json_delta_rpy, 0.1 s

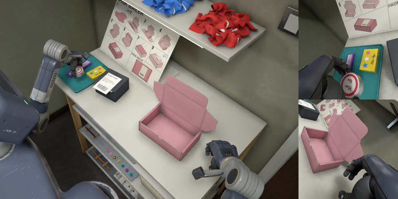R 477 -313 156, 15 14 -98, 76 62 20, 32, tips 15 23 124, 24 70 126, 6 70 125, -10 40 67, -22 39 59. L 489 400 92, 1 1 -100, -80 -60 -1, 50, tips 15 -11 124, 24 -77 125, 6 -76 125, -10 -41 57, -22 -41 52. Base. Camera 14 -400 925, 52 40 -76, 65 -76 4

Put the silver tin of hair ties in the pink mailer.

{"left": {"position": {"x": 1.3, "y": -18.7, "z": 9.2}, "rotation": {"roll": 0.0, "pitch": 0.0, "yaw": -2.3}, "grip": 0.37, "little": {"little_x": -0.5, "little_y": -1.3, "little_z": -1.2}}}
